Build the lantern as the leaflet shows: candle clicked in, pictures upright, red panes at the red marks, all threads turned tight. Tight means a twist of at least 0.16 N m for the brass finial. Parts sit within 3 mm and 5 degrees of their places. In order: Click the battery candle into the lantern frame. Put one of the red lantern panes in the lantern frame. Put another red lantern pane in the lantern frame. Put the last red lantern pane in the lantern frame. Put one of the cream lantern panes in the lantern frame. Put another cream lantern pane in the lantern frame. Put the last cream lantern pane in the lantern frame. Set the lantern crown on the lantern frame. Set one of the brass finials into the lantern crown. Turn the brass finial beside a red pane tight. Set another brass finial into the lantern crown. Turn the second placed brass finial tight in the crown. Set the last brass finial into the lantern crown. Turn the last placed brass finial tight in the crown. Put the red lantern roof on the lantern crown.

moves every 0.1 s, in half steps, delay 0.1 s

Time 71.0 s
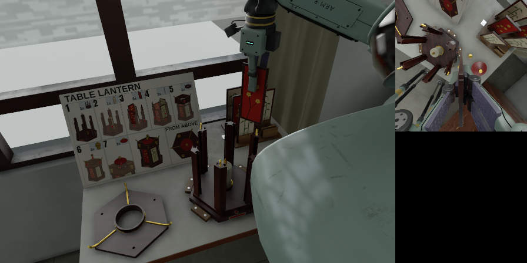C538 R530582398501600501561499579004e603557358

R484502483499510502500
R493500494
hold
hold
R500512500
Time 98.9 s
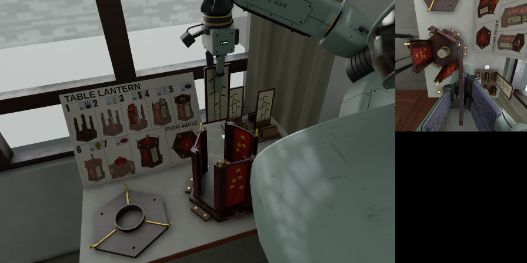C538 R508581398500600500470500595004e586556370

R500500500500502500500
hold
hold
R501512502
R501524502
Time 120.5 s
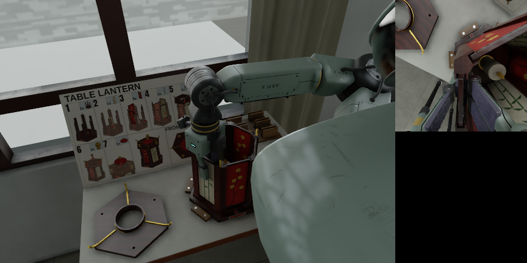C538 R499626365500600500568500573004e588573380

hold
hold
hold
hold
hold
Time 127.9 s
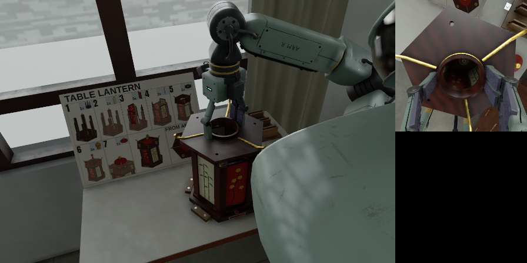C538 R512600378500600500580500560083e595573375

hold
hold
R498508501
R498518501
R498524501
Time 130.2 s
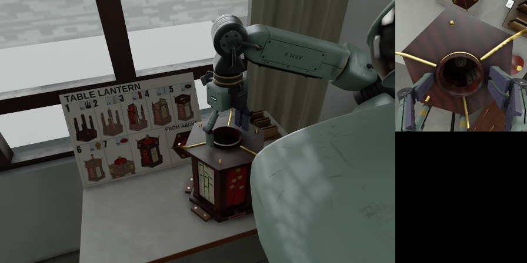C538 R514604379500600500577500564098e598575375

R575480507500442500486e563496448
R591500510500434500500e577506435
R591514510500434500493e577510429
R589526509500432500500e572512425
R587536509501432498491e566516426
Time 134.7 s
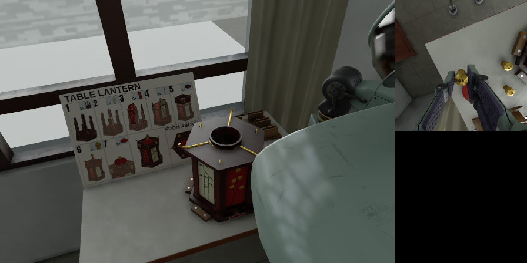C538 R578635383500600501400500503022e639592318

R439408486500452500500e481458544
R428416483499452502500e476460553
R417428478498452501500e469458562
R411436476498452499500e463460568
R407442475500452500500e456460571
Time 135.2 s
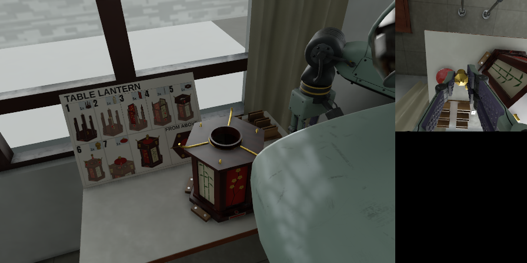C538 R559613379500600500408500460022e633578329

R402444473499452502500e450464579
R402452471499454502500e444474586
R399460468499452502500e435472585
R399472462498452499500e427468577
R396482457500452500500
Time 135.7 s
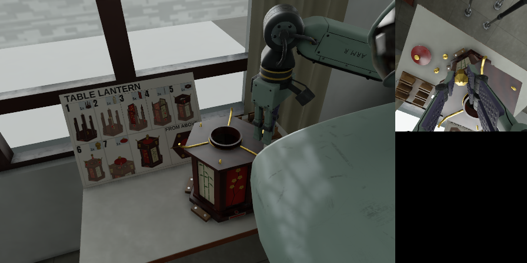C538 R533600371500600500434500425022e619569350

R397490455499456502500e414486581
R399496454499460502500e402504592
R416500459499474502500e413500568
R436502469e433498545
R468500482e462502524
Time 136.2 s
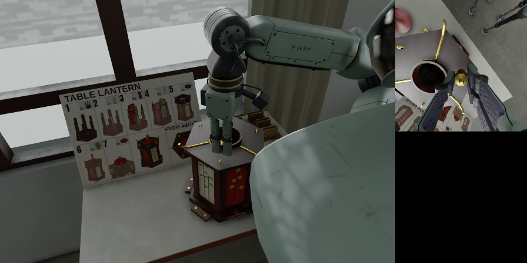C538 R508598360500600501462501408022e595565371

hold
R499500502
hold
hold
hold
R507510498
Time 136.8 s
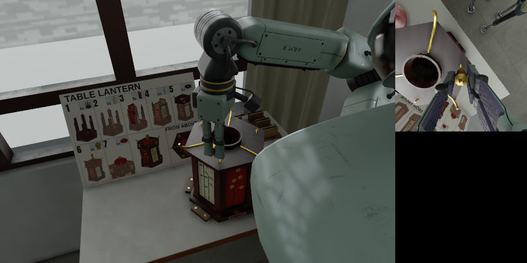C538 R506598358500600500462500408022e590565374

R512520493
R510522495
R505518497
R500516500
R500516500
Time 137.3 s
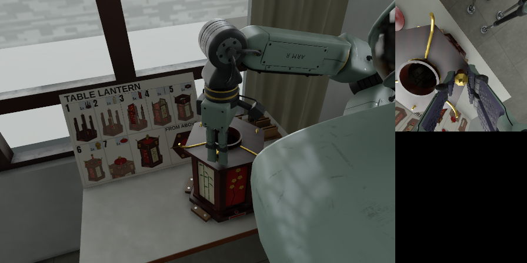C538 R507602357500600500461500408022e592567374

hold
hold
R500504500499546498500
R500504500498592499500e512472474
R500504500500612500500e505488489
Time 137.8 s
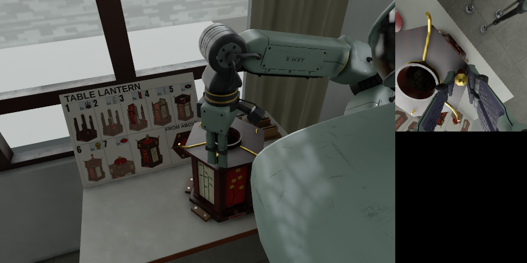C538 R507604358500600500450500413022e593566373

R500504500500614500500e500502500
R500504500500614500500e499504502
R498504499500614500500e501498498
R498504499500616500500e502492494
R498504499500612500500e501496496
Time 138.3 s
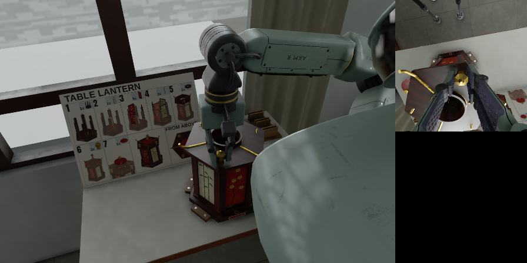C538 R508604358500600500400500499022e594564371

R498504499500614500500e500500500
R498504499500616500500e499504504
R498504499500616500500e499504504
R498504499500616500500e499502502
R498504499500616500500e499502502
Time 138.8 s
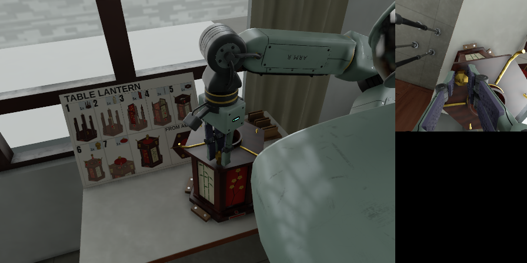C538 R508604357500600500448500585022e594564371

R498504501500614500500e499504504
R498504501500612500500e499504504
R498504501500614500500e499504504
R498504501500614500500e499502502
R498504501500616500500e501496496
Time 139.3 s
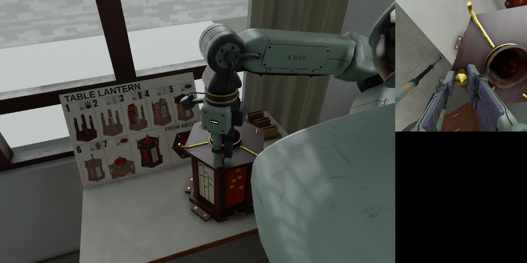C538 R508604357500600500547500588022e594564371

R499504502500616500500e501496496
R499504502500614500500e500500500
R499504502500616500500e499502502
R499504502500614500500e499504502
R499504502500614500500e499504502
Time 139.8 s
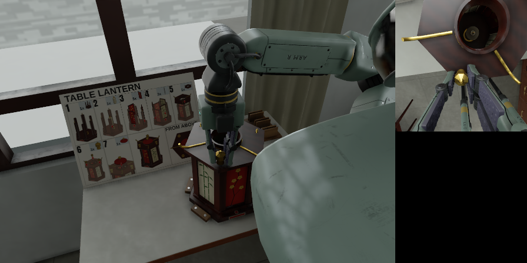C538 R507604357500600500600500503022e594564371

R499504502500608500500e503490490
R499504502500570500500
hold
hold
R500504500501502498500
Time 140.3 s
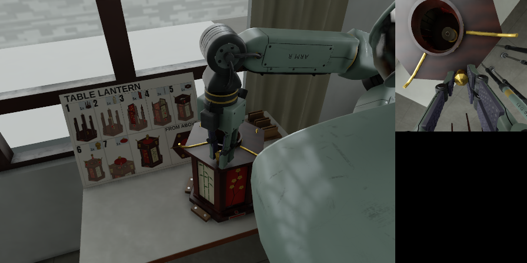C538 R507604357500600500578500437022e595562369

hold
R500504500500500500500
hold
R500504500500492500510
R500504500500454500509e487534531
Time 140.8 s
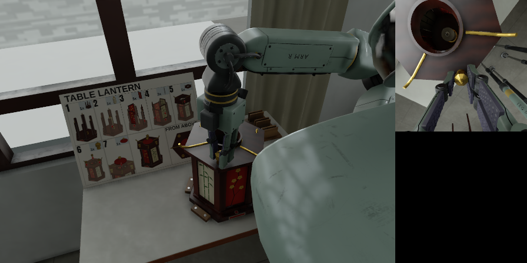C538 R507604357500600500577500436022e595562369

R500502500500414500500
R499500502500392500500
R500500500500390500500e474548538
R500500500500390500500e488518513
R500500500502390501500e498500499
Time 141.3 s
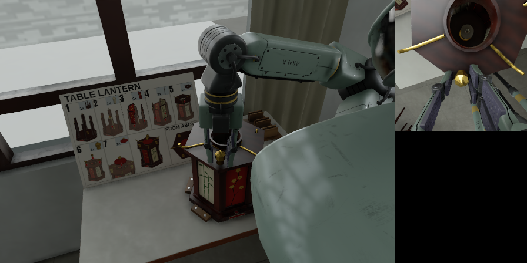C538 R507604357500600500600500505031e590574379

R500500500502390501500e501494496
R500500500500388500500e501494496
R500500500501386498500e497502503
R500500500500388500500e498502501
R500500500500388500500e502498499
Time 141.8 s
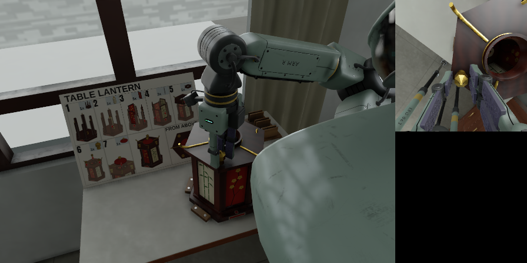C538 R507604357500600500548500588031e589574379

R500500500500388500500e503496497
R500500500500390500500e503496497
R500500500500390500500e499506504
R500500500500388500500e496506505
R500502500500390500500e500500500
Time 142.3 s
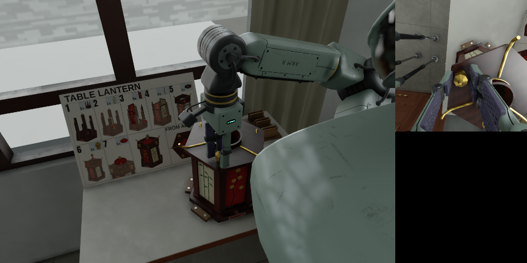C538 R507604357500600500450500586031e589574379

R500502500500390500500e503496497
R500500500500390500500e503496497
R500500500500390500500e498502501
R500500500500390500500e497506503
R500500500500390500500e499502502
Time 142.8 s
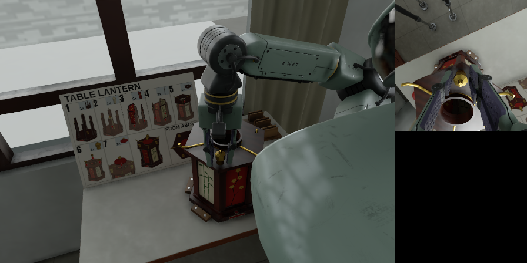C538 R507604357500600500400500502031e589574379

R500500500500390500500e501496498
R500500500500386500500e503494497
R500500500500388500500e503496497
R500500500500388500500e488518513
R500500500500402500469e490516512
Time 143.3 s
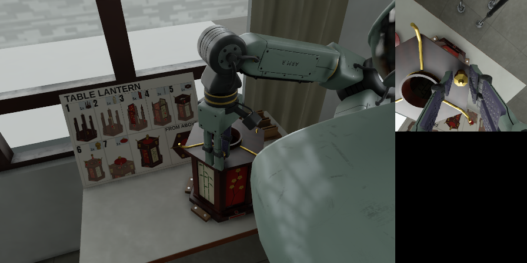C538 R507604357500600500446500416031e589574379

R500500500500478500500e511480484
R500500500500564500500
R501498498500604500500e536430442
R500498500500612500500e524446455
R500498500500610500500e507480483
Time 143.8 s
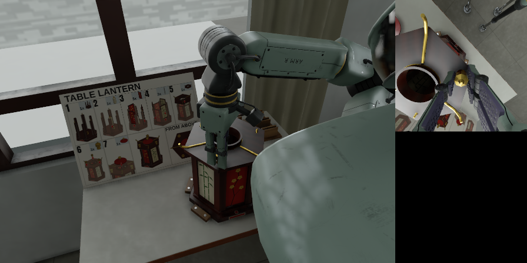C538 R507605358500600500444500417022e593567373

R500498500500610500500e500500500
R501498498500614500500e497502503
R499498498500612500500e501496496
R498498499500610500500e499494496
R498498499500612500500e498498499
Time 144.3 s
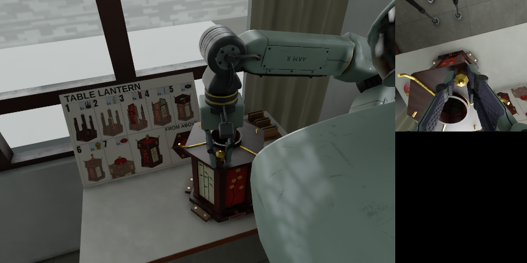C538 R508605358500600500400500504022e594564371

R498498499500614500500e497502503
R498498499500612500500e497502503
R498498499500612500500e497502503
R498498499500610500500e497502503
R500498500500612500500e501494496
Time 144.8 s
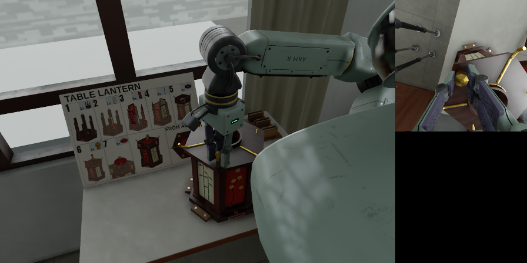C538 R508605357500600500452500588022e594565371

R500498500500612500500e502492494
R499498502500612500500e501496498
R499498502500612500500e498502501
R499498502500614500500e497502503
R499498502500612500500e499504504
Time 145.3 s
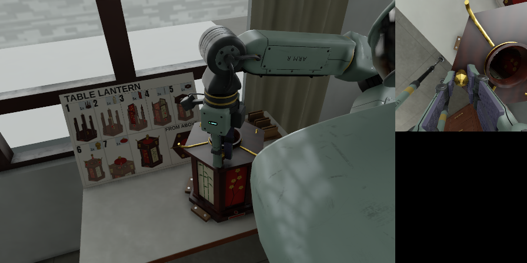C538 R507605357500600500551500586022e594564371

R499498502500612500500e499504504
R501498502500614500500e501498496
R501498502500610500500e504494493
R501498502500612500500e503496497
R501498502500610500500e500500500
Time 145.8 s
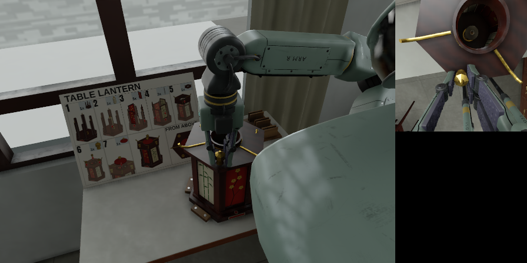C538 R507605357500600500600500500022e594564370

R501498502500612500500e504496495
R501498502500612500500e509478478
R502498501500604500500e514458458
R502498501500566500500
R502498501500526500500
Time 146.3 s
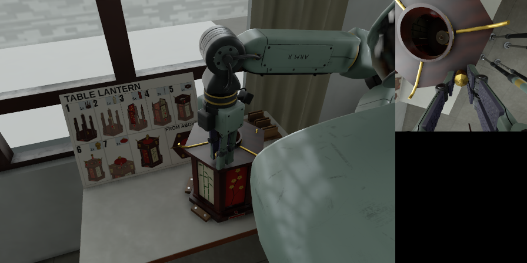C538 R507605357500600500554500416022e596559366

hold
hold
R502498501501454498510
R502498501502408499509e481558557
R500498500500388500500
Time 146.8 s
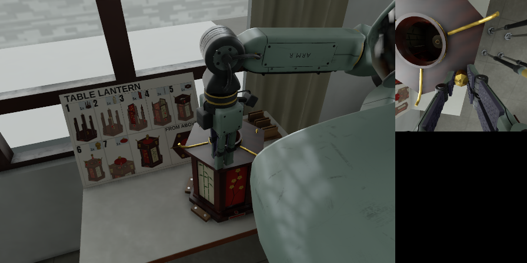C538 R507604357500600500554500416023e596559366

R500500500500390500500
R500500500500390500500e471558548
R500502500500390500500e483526522
R500502500501390498500e497502503
R500500500501390498500e495502503
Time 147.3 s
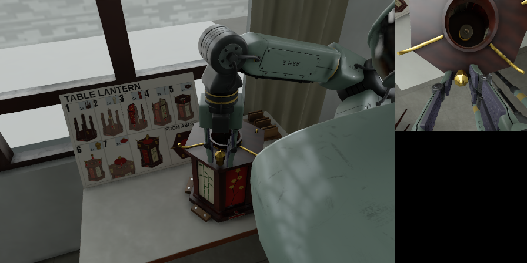C538 R507604358500600500600500502031e590574379

R500500500500388500500e497506503
R500500500500390500500e500500500
R500500500500388500500e503494497
R500500500500388500500e504492495
R500500500500388500500e499502502
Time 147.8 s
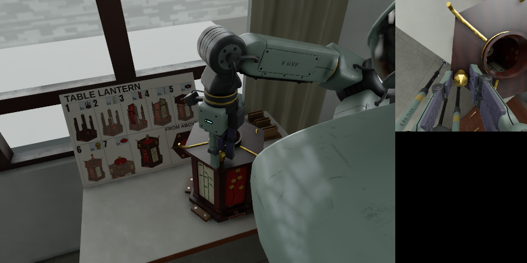C538 R507604357500600500550500586031e589574379

R500500500500388500500e497504503
R500500500500388500500e500502500
R500500500500392500500e503496497
R500500500500390500500e503496497
R500500500500390500500e499502502
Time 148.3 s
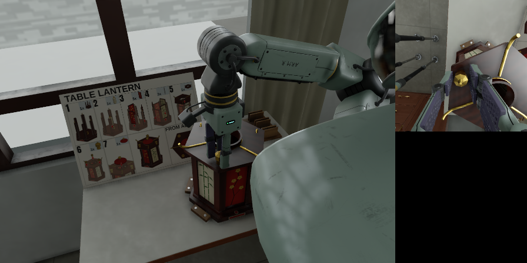C538 R507604358500600500453500588031e589574379

R500500500500388500500e499504502
R500500500500390500500e501498498
R500500500500390500500e503496497
R500500500500390500500e503494497
R500500500500392500500e497504503
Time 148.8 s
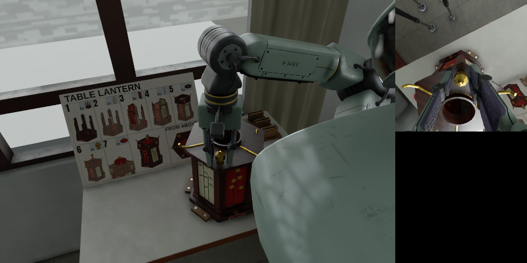C538 R507604357500600500400500505031e589574379

R500500500500390500500e494506505
R500500500500390500500e498500499
R500500500500390500500e498502501
R500500500500390500500e494506505
R500500500500402500469e486516513
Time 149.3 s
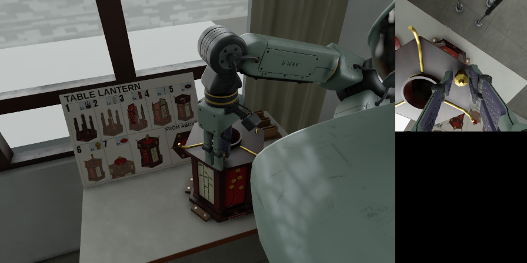C538 R507604357500600500442500419031e589575380

R500500500500480500500
R500500500500562500500e525454466
R502498501501604498500
R500498500500612500500e527442452
R500498500500614500500e514472475
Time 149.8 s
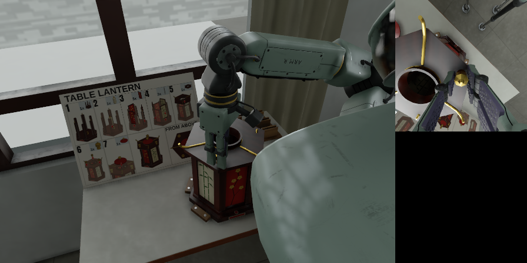C538 R507605358500600500441500419022e592569375

R500498500500612500500e502494494
R500498500500614500500e502492492
R500498500500614500500e502490492
R500498500500612500500e501496498
R500498500500610500500e498502501
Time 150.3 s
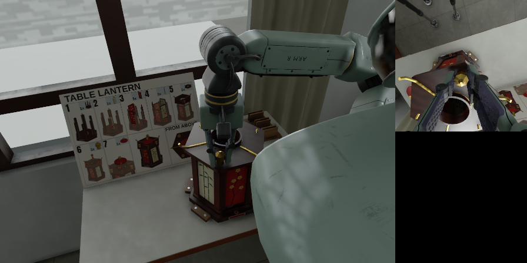C538 R508605358500600500401500511022e594564371

R498498499500612500500e497502503
R498498499500610500500e497502503
R498498499500612500500e497502503
R500498500500610500500e499496498
R500498500500612500500e502492494
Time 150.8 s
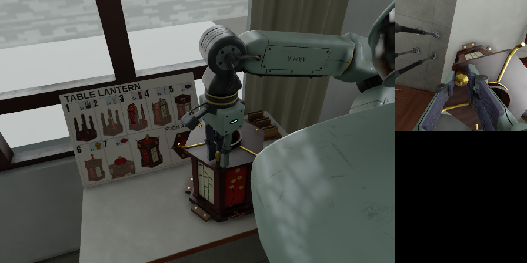C538 R508605357500600500458500591022e594565371

R499498502500614500500e501496496
R499498502500612500500e498500501
R499498502500612500500e497502503
R499498502500614500500e499504504
R501498502500612500500e499506504
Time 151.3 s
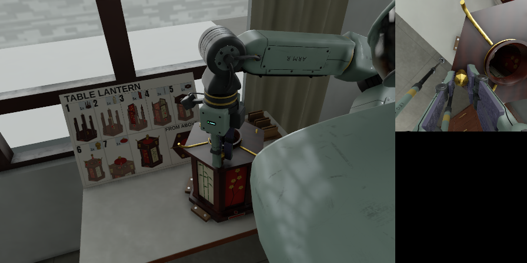C538 R507605357500600500555500583022e594564371

R501498502500612500500e499502502
R501498502500614500500e504496495
R502498501500610500500e502496494
R502498501500614500500e501500498
R501498502500612500500e499502502
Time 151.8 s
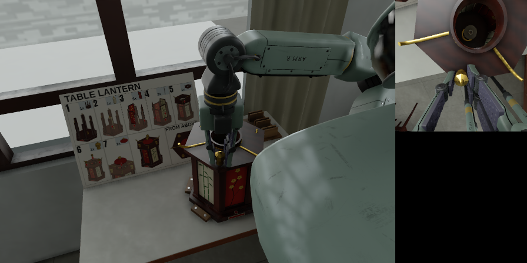C538 R507605357500600500600500496022e594564371

R501498502500612500500e506486487
R501498502500612500500e512464466
R502498501500604500500e512468468
R502498501500566500500
R502498501500524500500
